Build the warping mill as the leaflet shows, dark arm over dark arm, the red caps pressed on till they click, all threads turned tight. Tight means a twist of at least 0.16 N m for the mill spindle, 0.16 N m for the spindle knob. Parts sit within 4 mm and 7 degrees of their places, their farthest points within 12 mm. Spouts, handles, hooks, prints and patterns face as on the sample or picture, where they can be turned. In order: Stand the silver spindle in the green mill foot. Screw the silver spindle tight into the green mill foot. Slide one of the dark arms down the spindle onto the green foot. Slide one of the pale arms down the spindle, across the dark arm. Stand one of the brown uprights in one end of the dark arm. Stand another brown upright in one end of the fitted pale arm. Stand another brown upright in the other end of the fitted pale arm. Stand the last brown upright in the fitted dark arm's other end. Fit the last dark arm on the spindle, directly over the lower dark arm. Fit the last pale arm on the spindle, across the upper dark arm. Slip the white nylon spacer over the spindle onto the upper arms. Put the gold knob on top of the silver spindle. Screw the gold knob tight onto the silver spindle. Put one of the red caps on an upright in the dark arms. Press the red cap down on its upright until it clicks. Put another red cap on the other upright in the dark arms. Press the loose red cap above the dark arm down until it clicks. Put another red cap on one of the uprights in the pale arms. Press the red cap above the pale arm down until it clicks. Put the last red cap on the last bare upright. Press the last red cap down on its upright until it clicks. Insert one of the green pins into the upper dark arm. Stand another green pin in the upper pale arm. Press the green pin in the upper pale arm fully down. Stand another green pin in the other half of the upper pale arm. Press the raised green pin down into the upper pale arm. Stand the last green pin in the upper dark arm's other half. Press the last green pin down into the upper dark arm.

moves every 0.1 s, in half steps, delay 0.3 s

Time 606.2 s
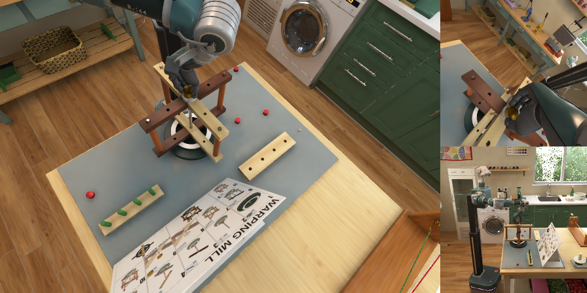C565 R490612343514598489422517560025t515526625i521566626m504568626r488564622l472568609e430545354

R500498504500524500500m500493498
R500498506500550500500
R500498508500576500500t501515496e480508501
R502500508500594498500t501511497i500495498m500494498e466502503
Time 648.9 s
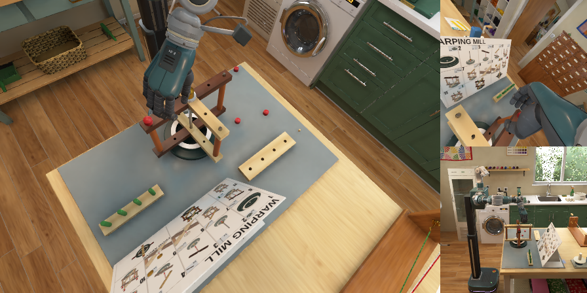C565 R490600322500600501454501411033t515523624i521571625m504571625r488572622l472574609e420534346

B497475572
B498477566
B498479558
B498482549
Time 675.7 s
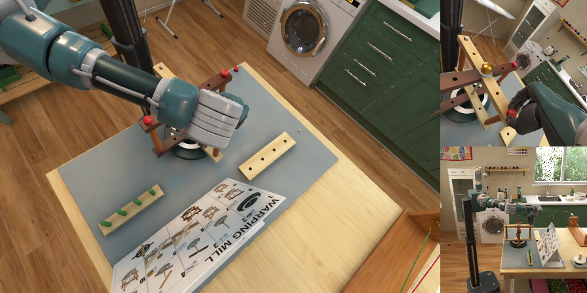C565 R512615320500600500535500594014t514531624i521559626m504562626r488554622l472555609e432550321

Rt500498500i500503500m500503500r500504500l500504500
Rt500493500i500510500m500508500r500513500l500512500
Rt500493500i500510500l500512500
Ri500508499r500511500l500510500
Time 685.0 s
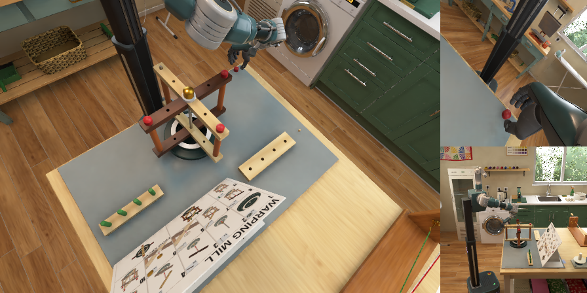C565 R533668428500600500418500558034t515522624i521571626m504571626r487572622l473573610e502580370

R498514502
hold
hold
hold
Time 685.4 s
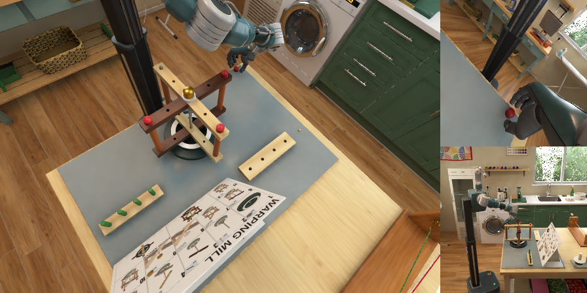C565 R533673428500600500418500558034t515522624i521571626m504571626r487572622l473573610e502583372

Rt500505501i500494500m500494500r500495500l500496500
hold
Rt500505500i500494500m500494500r500495500l500496500
Rt500506500i500494500m500494500r500495500l500495500
Rt500506500i500494500m500494500r500495500l500495500
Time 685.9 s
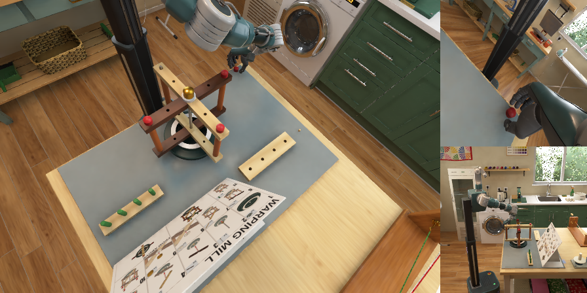C565 R533673428500600500418500558029t515524625i521569626m504569626r487569622l473572610e502584373

Rt500505500i500494500m500494500r500495500l500495500
Rt500501499m500498499r500495500l500494500
Rt500507498i500496499m500498499r500493500l500492500
Rt501513496i500495498m500497498r500494500
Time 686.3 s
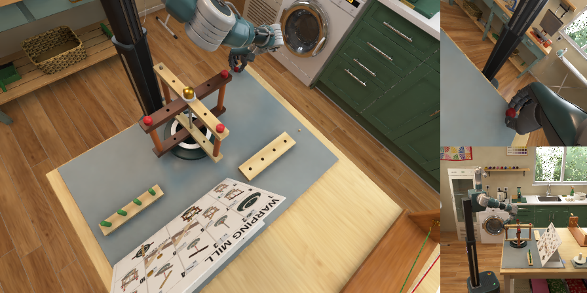C565 R533673428500600500418500558017t515530625i521562626m504562626r487563622l473566610e502584373

Rt501517495i500493497m500496498
R498492504
R498474504t501513496m501495498r500499500l500499500e506482494
R498450500t501510498i499493498e505464480
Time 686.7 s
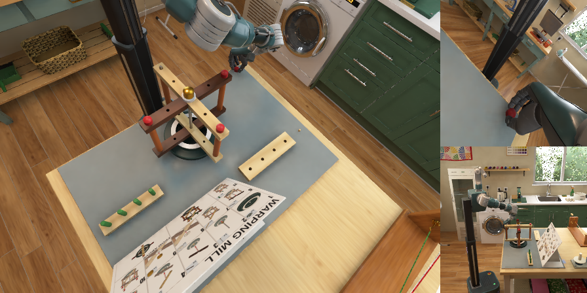C565 R533673428500600500418500558015t515531624i521561626m504561626r487556622l472558610e502584373

R494426496500498500500e503454468
R486408489e494448454
R473402479500498500500e488438444
R461406467500498500500
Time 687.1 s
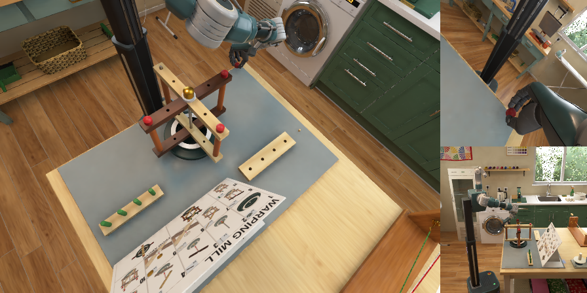C565 R533666428500600500418500557014t515532624i522561626m504561626r487555622l472556610e503580370

R448416456500498500500t502513496i499492498m500495498
R440426446500498502500t502515495i499492497
R434438441500498502500i499491497m500494498e445452430
R432444439
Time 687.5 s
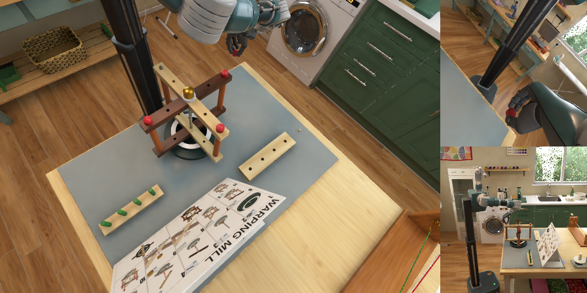C565 R527645422501600500417501556014t515531625i521561626m504561626r487554622l472556610e500567358

R430446439500498502500
R430446439
R430446437498498502500e420460445
R430446437498498502500
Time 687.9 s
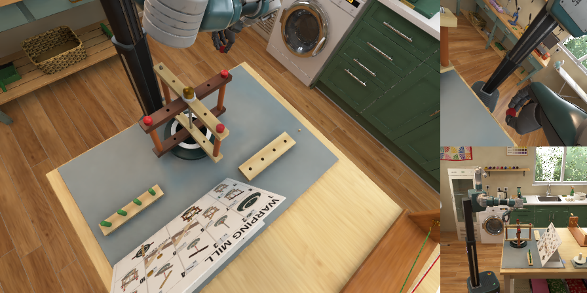C565 R512631408501600500416500555014t515532624i521561626m504561626r487554622l472556610e487557342

R430446439498496502500
R430448439
R432446437500498500500e397474470
R432446437e387476474
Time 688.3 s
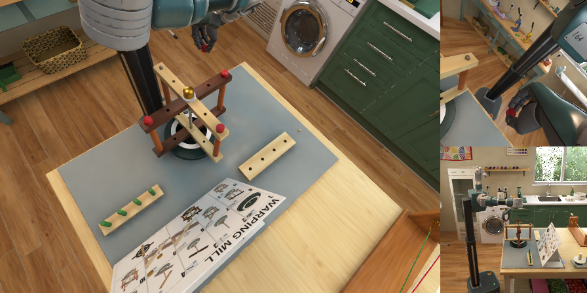C565 R497619394500600500416500554014t515532624i521561626m504561626r487554622l472556610e469549330

R430446437498498502500e387486482
R434454443e394494490
R442468448500498502500
R454494460500498502500
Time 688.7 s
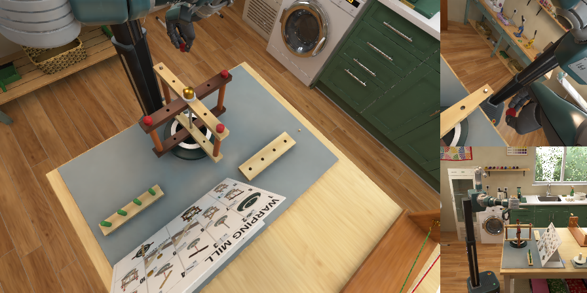C565 R482608379501600500415501552014t515532624i521561626m504561626r487554622l472556610e446543323

R469524471498498502500
R483542485498498502500t501512497i500492498m500495498
R494544494t501509497i500493498
R498532502t501510497i499492497
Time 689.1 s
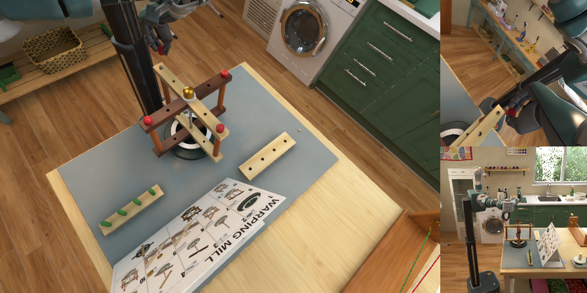C565 R470603369500600500414500551014t515532624i521561626m504561626r487554622l472556610e425544322

R498514504
Ri499494498m501496498
hold
hold
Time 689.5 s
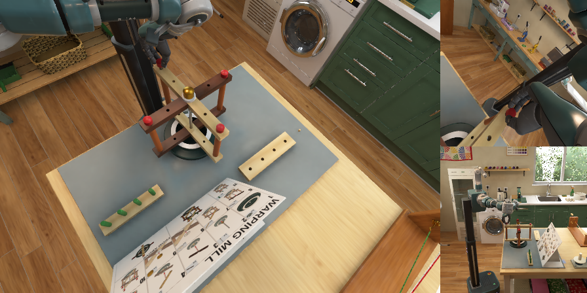C565 R469612367499600500414500550014t515531624i521560626m503561626r487554622l472556610e423547322

R498500504
R498502504
R498504504
R498504504
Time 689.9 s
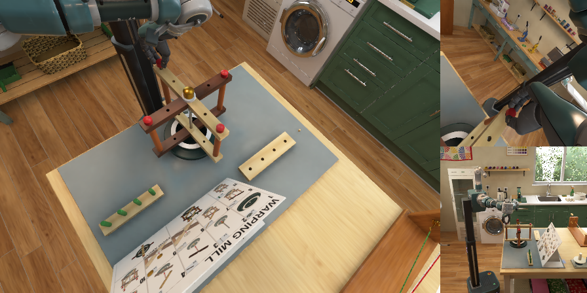C565 R468612367500600500414500550014t515531624i521561626m504561625r487554622l472556610e423547322

R498506504500500498500i500492498
R498508502t501512497
R498508502
R500508504
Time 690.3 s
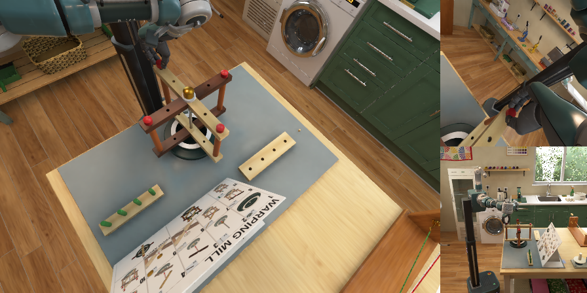C565 R468613367500600500414500550014t515531624i521561626m504561625r487554622l472556610e423547322

R500506504
hold
Rt500510497i499493497
R500500504
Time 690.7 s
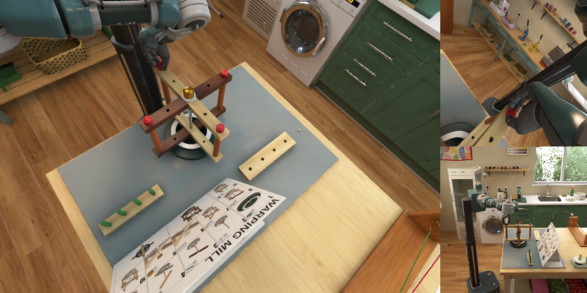C565 R468615367500600500414500550014t515532625i521560626m504561626r487554622l472556610e423548322

hold
hold
R498500502t501508498i500495499m500497499
Rt500503500i500498500m500499500
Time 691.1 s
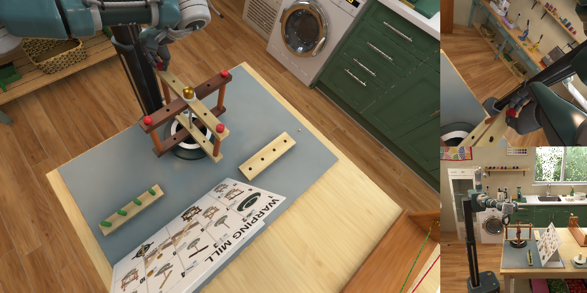C565 R468615367500600500414500550014t515531624i521560625m504561625r487554622l472556610e423548322

Rt500499500i500501500m500501500r500501500l500501500
Rt500499500m500501500r500502500l500502500
Rt500498500i500502500m500502500r500503500l500503500
Rt500498500i500503500m500503500r500503500l500503500
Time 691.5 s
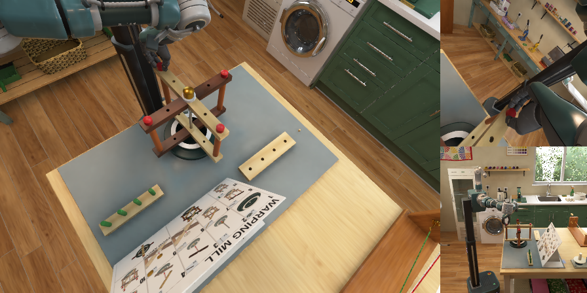C565 R468615367500600500414500550016t514530625i521561626m504561626r487554622l472556610e423548322

Rt500495500i500506500m500506500r500507500l500507500
Rt501493500i500508500m500508500r500514500l500511500
Ri500507500r500511500l501510500
Rr500509500l500509500
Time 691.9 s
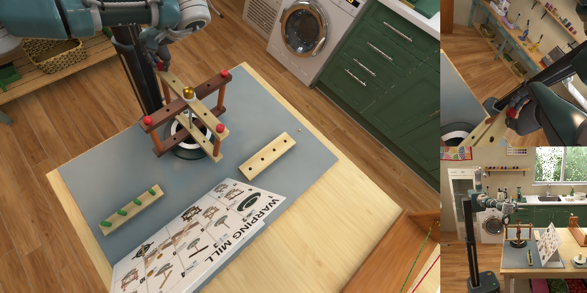C565 R468615367500600500414500550021t514528625i521563626m504564626r487558622l472560610e423548322

Rt500499500
Rr500502500
R500496504
R500484504
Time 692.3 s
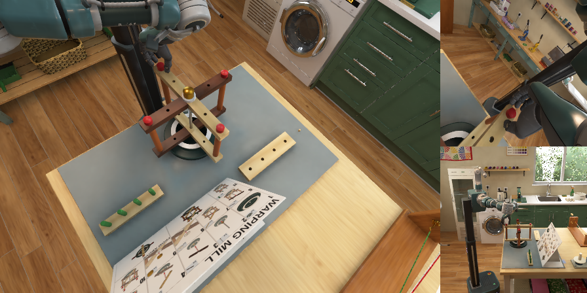C565 R468615367500600500414500550034t515522625i521571626m504571626r487571622l473572610e423548322

R502474502
R510476498
R520484491
R526496489
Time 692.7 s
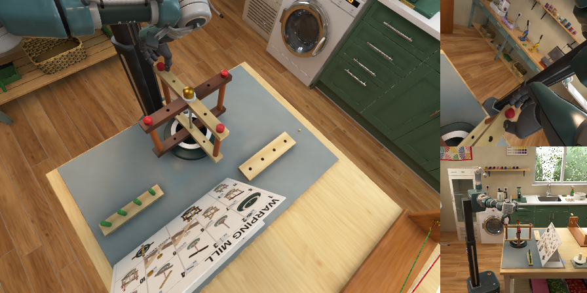C565 R468613367500600500414500550035t515522625i521571626m504571626r487572622l472574610e423548322

R522506491
R512516496e510496500
R502522502
R498526502
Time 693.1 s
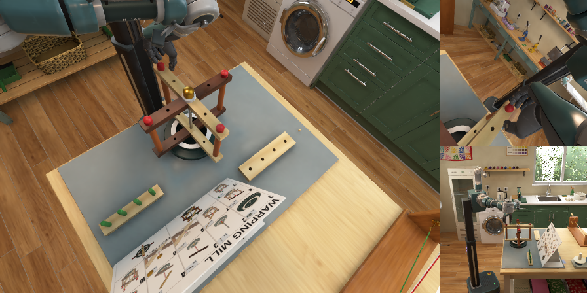C565 R473611365500600500414500550035t515522625i521571626m504571626r487572622l472574610e425547322

R500532500
R502530498
R504530498m500503502
Ri500503502m500504502
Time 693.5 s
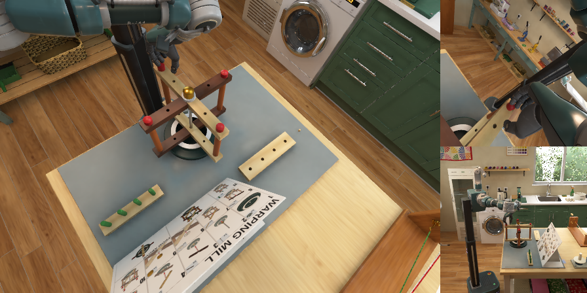C565 R473613365499600501414499550033t515522625i521570624m504569624r487572622l472574610e427546322

Ri500504502m500505502
Rm501506503
R504526496i500504503
R504516498i500504503m501506503
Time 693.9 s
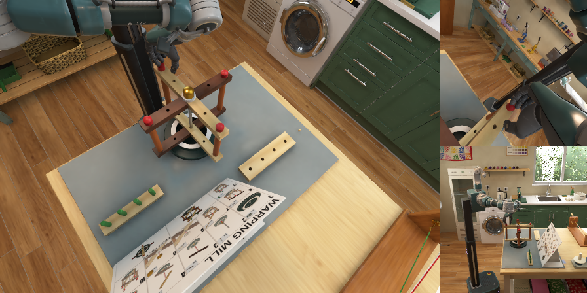C565 R473613365498600501413498550032t515522625i521569624m504569624r487572622l472574610e428546322

R502504498i500504503
R498496502
R492490506
R481490517i500501500m500501501
R471496523i500499499m499499500
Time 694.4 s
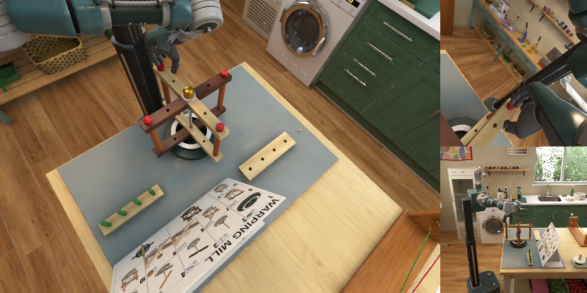C565 R473612364499600501414498550036t515522625i521573626m504573626r487572622l472574610e428546322

R477508519i500498499m499497499
R486518511i500498498
R494522504m500498499
R498522504
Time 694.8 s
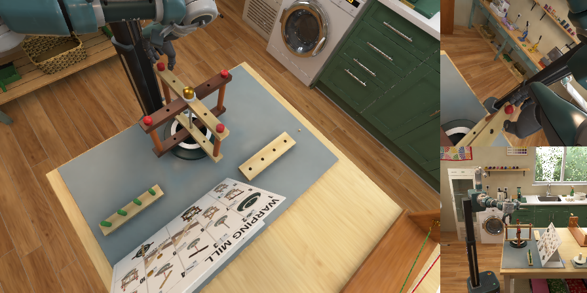C565 R470611366500600500414500550038t515522625i521574627m504575627r487572622l472574610e424547322

hold
R498504504
hold
hold
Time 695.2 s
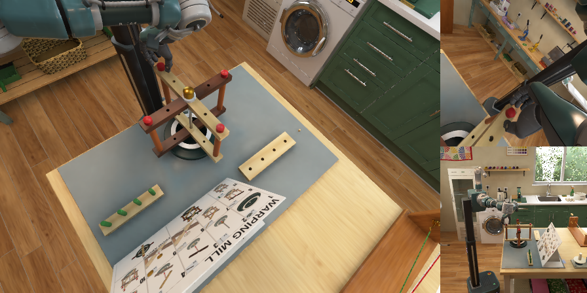C565 R469615367500600500414500550035t515522625i521572625m504572626r487572622l472574610e424548322

Rt500504500i500499501m500496500r500497500l500498500
Rt500506500i500496501m500494500r500495500l500496500
Rt500507499r500495500
Rt500506500i500493500m500494500r500495500l500495500
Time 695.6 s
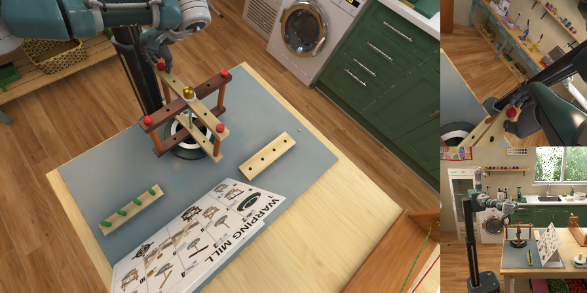C565 R468616367500600500414500550035t515522625i521572625m504572626r487572622l472574610e424548322

Rt500505500i500493500m500494500r500495500l500494500
Rt500504500i500493500m500494500r500495500l500494499
Rt500505500i500493500m500494500r500495500l501494499
Rt500500499i500492499m500499499r500494500l501494500
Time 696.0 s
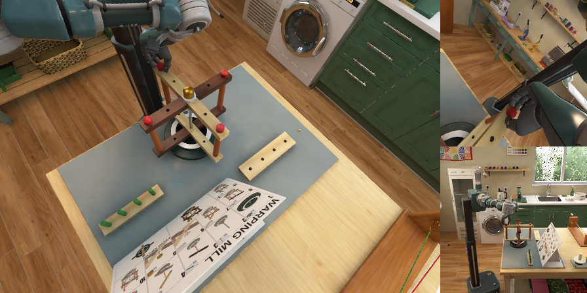C565 R468616367500600500414500550021t515529625i521566626m504564626r487566622l472568610e424548322

Rt500505499i500497499m500498499r500493500l500493500
Rt500508497i500497498
R500498502t500508498
R500496502t500506499
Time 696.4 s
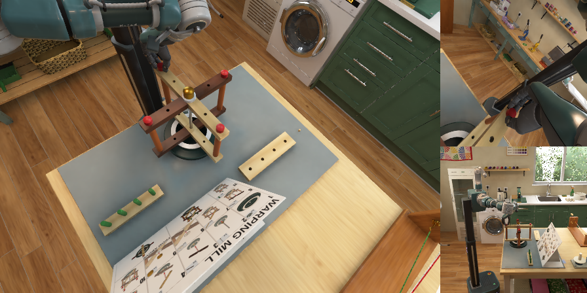C565 R468616367500600500414500550016t515530625i521560626m504561626r487559622l473560609e424548322

R500492504t500505499
R498490504m500497499
R498490504
hold
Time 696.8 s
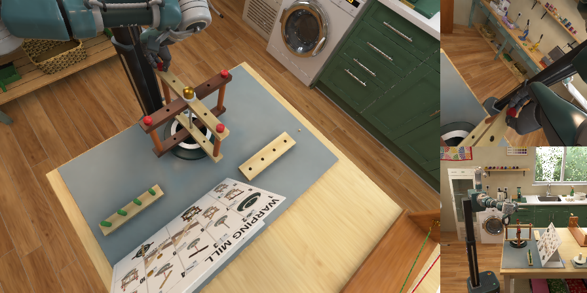C565 R469615367500600500414500550015t515531625i522561626m504562626r487555622l472556609e424548322

Rt501506498
Rt501507498i499496499
hold
R500494502t500505499i499497499
R500480502t500502500i500499500m500499500
R500464504t500499500i501500500m500501500r500501500l500501500
R498446504t500496500i501504500m500504500r500504500l500504500
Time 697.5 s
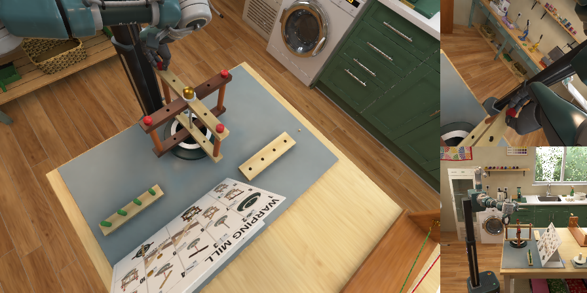C565 R468614367500600500414500550015t515531624i521561626m503562626r487555622l472556609e423548322

R498438502t500491500i500509500m500509500r500513500l500512500
R498444502t500491500i499510500m500509499l500512501e494482504
R500458504r500511500l500511500
R500478504r500507500l500507500
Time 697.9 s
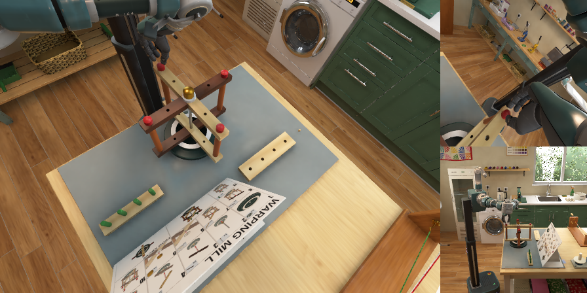C565 R469607367501600500414500550016t515531624i522561626m503563626r487556622l472558609e422546322

Rm501501500
hold
hold
hold
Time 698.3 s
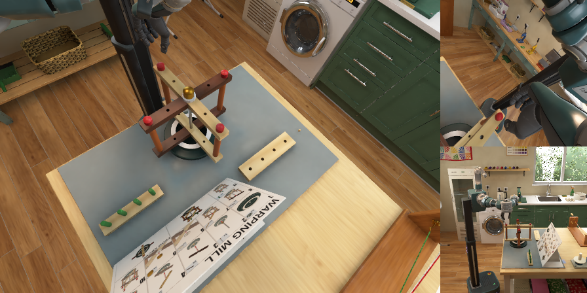C565 R469598367501600500414501550033t515523624i521571626m503571625r487570622l472571609e421543322

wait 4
R500500504
R504498502500504500500
R512498494498510500500
R521498483496518498500
R531496473494526496500
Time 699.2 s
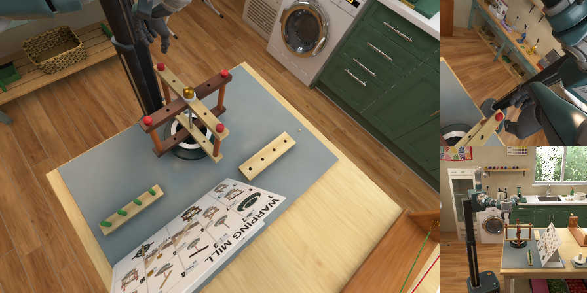C565 R469598367500600500414500550034t515522624i521571626m504571625r487572622l472573609e422543322

R539494464494532496500
R544494454494540496500
R550492444494546496500
R551490432492552494500e496494502
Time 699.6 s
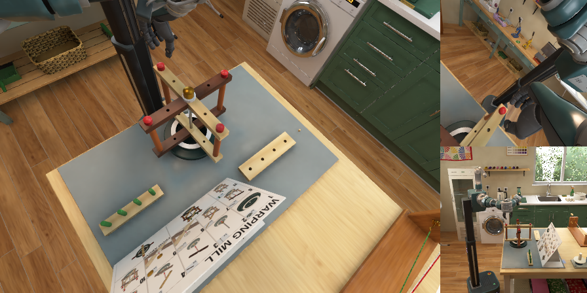C565 R473598363501600497421503561034t515522624i521571626m504571625r487572622l472573609e422543322

R551488422492558494500e496490502
R549482410492564494500
R544480400492568494500
R538480390492570494500
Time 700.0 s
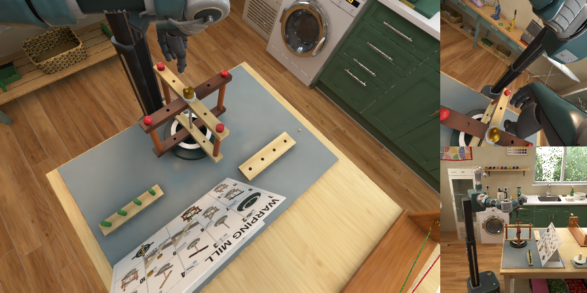C565 R484596350502600492446508584034t515522624i521571626m504571625r487572622l472573609e421543322

R530478383494572494500
R519474377496574494500
R507472374498576494500e500490500
R495472372498576494500
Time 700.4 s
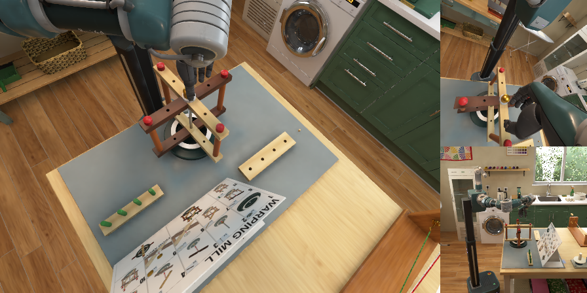C565 R494593327500599486494514599034t515522624i521571626m504571625r487572622l472573609e421542322

R483470375500574494500
R471472379502574494500
R462474385502570492500
R454476394502566492500
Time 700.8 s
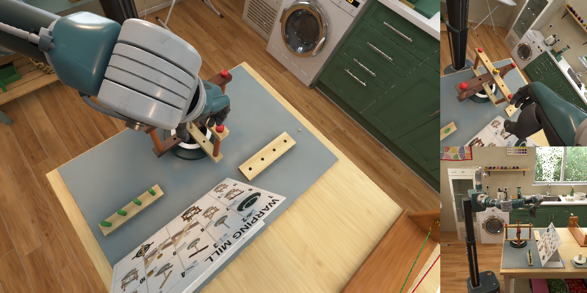C565 R497587299495599487548514586034t515522624i521571626m504571625r487572622l472573609e420541323

R448476404504564492500e500494500
R445478414504558494500e504490502
R443480426504552494500e504492502
R448484440504546494500
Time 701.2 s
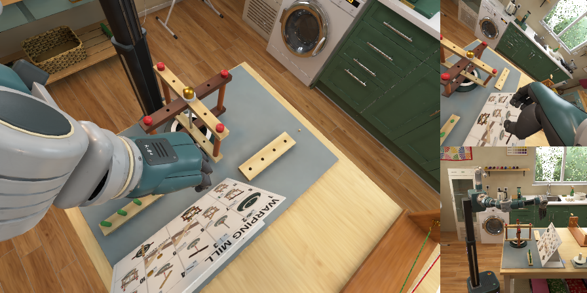C565 R489581273495600493586508550034t515522624i521571626m504571625r487572622l472573609e420541323

R452486452502540494500
R456490462502532496500
R465492473502524496500
R475494485502516496500
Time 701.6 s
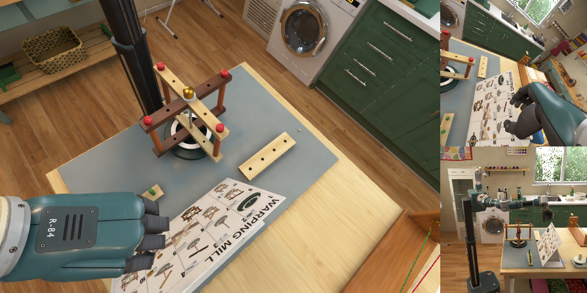C565 R478577256498600498599502512034t515522624i521571626m504571625r487572622l472573609e419540323

R486496495500510498500
hold
R498498508
hold
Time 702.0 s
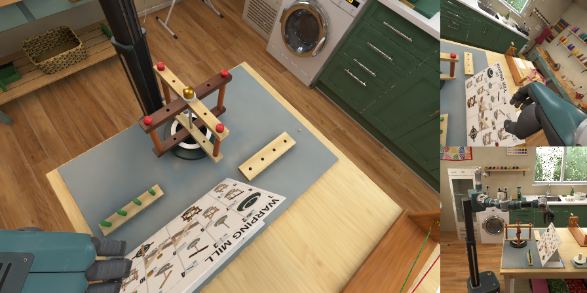C565 R470576248502600500600498493034t515522624i521571626m504571625r487572622l472573609e419540323

hold
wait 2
R496498510
R496496512
hold
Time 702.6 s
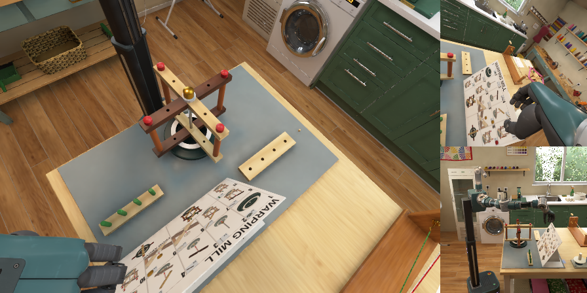C565 R470576247502600500600498491034t515522624i521571626m504571625r487572622l472573609e418540323

hold
hold
hold
hold
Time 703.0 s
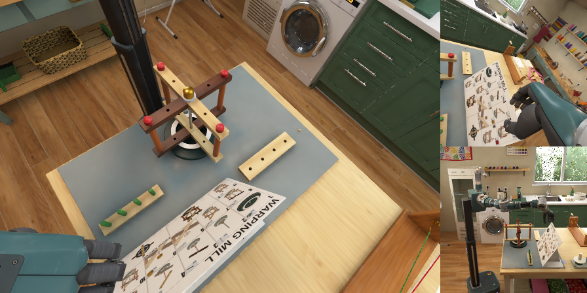C565 R469576248502600500600498491034t515522624i521571626m504571625r487572622l472573609e417540323

Re512508498
hold
Re516512493
hold
Re516516495
hold
